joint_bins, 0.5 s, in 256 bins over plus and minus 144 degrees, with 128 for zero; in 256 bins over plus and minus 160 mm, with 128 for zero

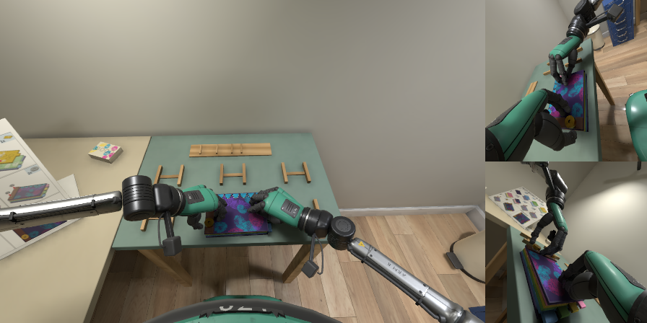R joints -7 42 -33 111 -65 19 88, 360 -33 36, 36 55 -75, 38 65 66, 0, tips 14 49 121, 23 53 126, 3 53 127, -13 47 122, -27 49 109. L joints 55 63 -89 128 45 -40 18, 324 88 48, 0 0 -100, -53 85 0, 36, tips 15 -21 124, 24 -72 125, 6 -73 125, -10 -41 66, -21 -39 59. Torso joints 333. Base. Head 0 48. Camera 96 0 566, 64 0 -77, 0 -100 0

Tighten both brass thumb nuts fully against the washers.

128 128 128 128 128 128 128 0 128 128 128 128 128 128 128 128 128 128 128 128 128 128 128 125 128 132 131 119 121 144 97 128 128 128 128 128 128 128 128 128 128 128 128 128 128 128 128 128 128 128 128 128
